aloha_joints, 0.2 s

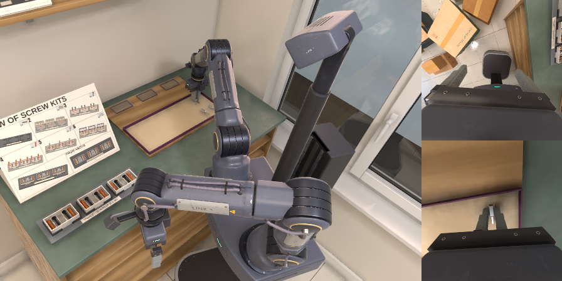R joints 99 40 2 69 2 51 -28, -8 -733 25, 0 1 -100, -94 -34 0, 14. L joints -25 19 0 89 -18 81 29, 429 117 319, 0 0 -100, 0 -100 0, 110. Torso joints 585. Base. Camera 535 535 1135, -33 -62 -71, -93 34 13
[-0.435, 0.328, -0.007, 1.562, -0.319, 1.411, 0.505, 1.00, 1.722, 0.699, 0.031, 1.201, 0.027, 0.898, -0.487, 0.13, 0.585, 0.000, 0.000, 0.000]

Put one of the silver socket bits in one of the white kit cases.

[-0.434, 0.328, -0.007, 1.562, -0.319, 1.410, 0.504, 1.00, 1.723, 0.662, 0.030, 1.213, 0.029, 0.924, -0.488, 0.11, 0.585, 0.000, 0.000, 0.001]
